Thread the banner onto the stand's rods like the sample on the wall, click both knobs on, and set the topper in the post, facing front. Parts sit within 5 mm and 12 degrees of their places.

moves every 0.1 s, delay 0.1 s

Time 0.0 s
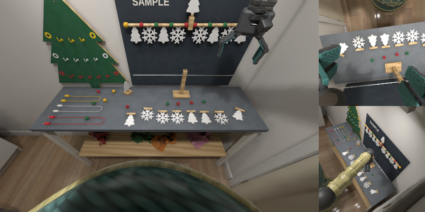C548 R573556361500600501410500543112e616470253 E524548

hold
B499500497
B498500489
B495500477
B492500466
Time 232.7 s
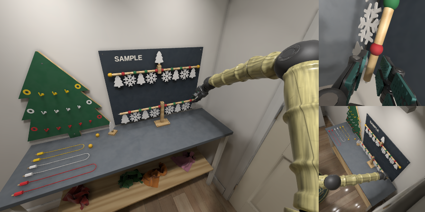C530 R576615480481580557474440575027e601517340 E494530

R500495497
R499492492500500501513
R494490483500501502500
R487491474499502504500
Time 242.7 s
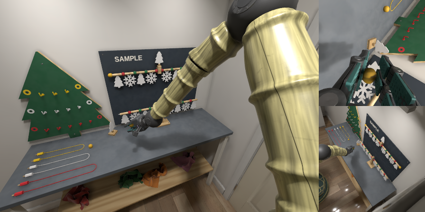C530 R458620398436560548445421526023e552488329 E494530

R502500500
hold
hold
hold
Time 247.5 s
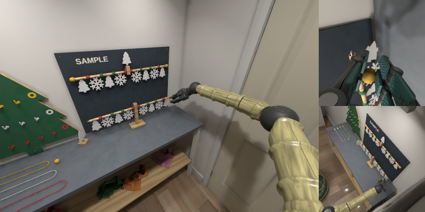C530 R535619486438564546514567427023e617578350 E494530

R513499531514487494500
R504500528510491495500
R496500522506495497500
R491499517503498498500
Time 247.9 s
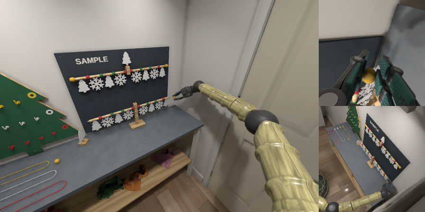C530 R540619499435561546532576444023e604584356 E494530

R491498512e478504508
R493499507e486504505
Re495501502
hold
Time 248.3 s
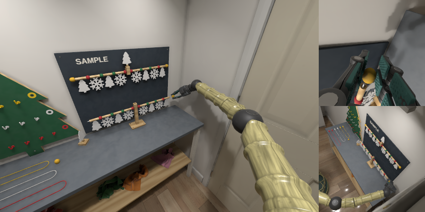C530 R537620504435561546533577445023e598585359 E494530

hold
hold
hold
R499499500
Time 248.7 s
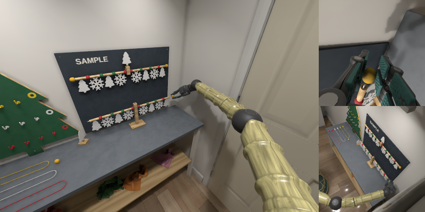C530 R537619504435561546533577445023e598585359 E494530

R498499500
R497499499
R497499498
R497499498
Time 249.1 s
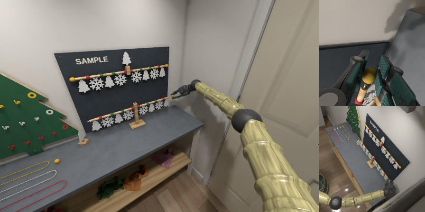C530 R537619504436561546533577445023e598584359 E494530

R496499498
R496499497
R495499497
R495499497
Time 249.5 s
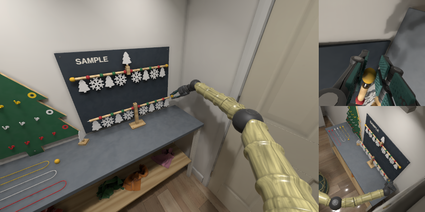C530 R535619503436561546533577445023e599584359 E494530

R495499497
R495499497
R495500497
R495500496
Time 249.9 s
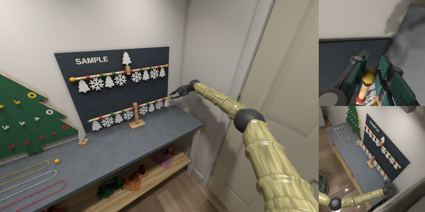C530 R533619502436561546533577445023e600584359 E494530

R495500496
R495499497
R494499497
R494499497
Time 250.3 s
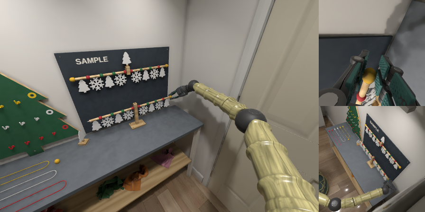C530 R531619501436561546533577445023e601583358 E494530

R495499497
R495499497
R499499499500500500500
hold
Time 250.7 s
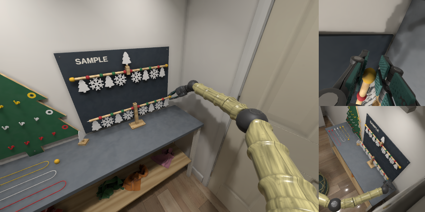C530 R530619500436561547533577445023e601583358 E494530

hold
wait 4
R497499499
R494499497
R492499495
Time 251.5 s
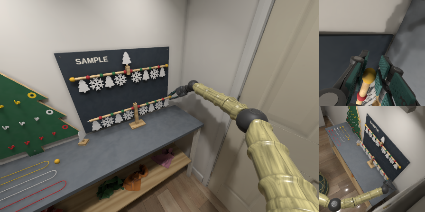C530 R530619500436561547533577445023e602583358 E494530

R491499495
R491499494
R490499494
R491499494
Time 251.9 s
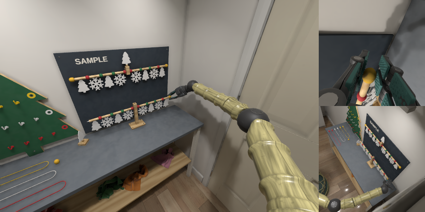C530 R529619499436561548532577445024e602582357 E494530

hold
hold
R492499496
hold
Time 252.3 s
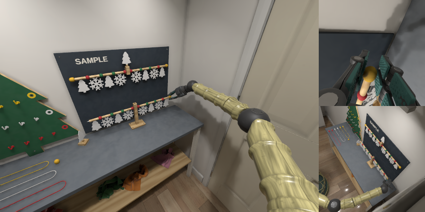C530 R529619499436561548532577445023e602582357 E494530

R493499497
R495499498
R496499498
hold
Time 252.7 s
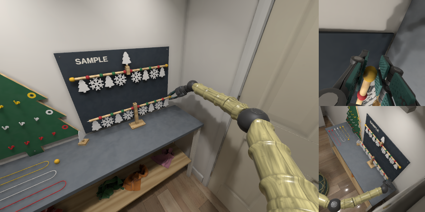C530 R529619499436561547533577445023e602582357 E494530

hold
R497499499
R498499500
hold
hold
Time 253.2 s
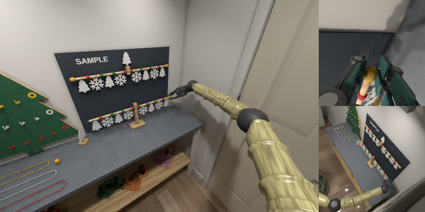C530 R529619499436561547533577445023e602583358 E494530

R500499501
hold
R501499502
hold
hold
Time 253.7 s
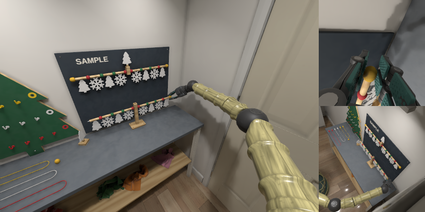C530 R529619499436561546533577445023e602583358 E494530

R499500500500500500500
hold
hold
R500500500
R500500500500500500517
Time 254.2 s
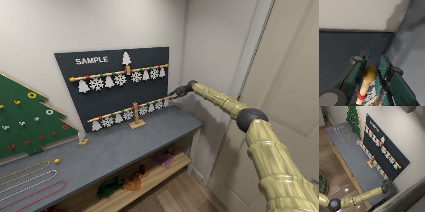C530 R529619499435561546533577445023e602583358 E494530

hold
hold
hold
hold
hold
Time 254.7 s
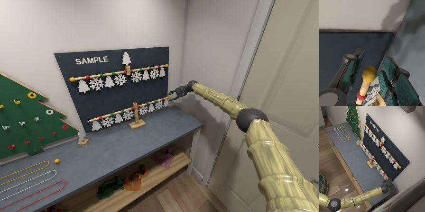C530 R529619499435561546533577445040e602583358 E494530

hold
hold
R499499499500500499500
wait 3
R504496499
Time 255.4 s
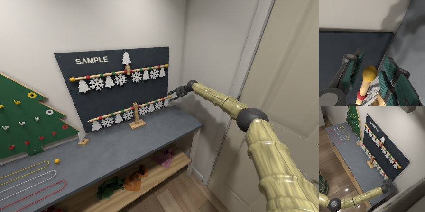C530 R529619499436561546533576445040e602582358 E494530

R508492496
R509489490498503502500
R507490484495507504500
R503492479491512507500
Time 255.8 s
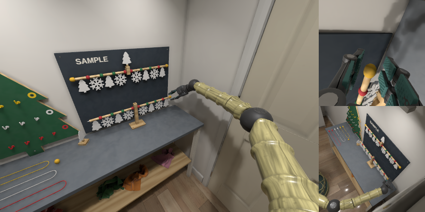C530 R532616496436561547530576442040e609579354 E494530

R498495476487515509500
R493498475484518511500
R490499475483520512500e518481489
R489501475484520512500e515480490
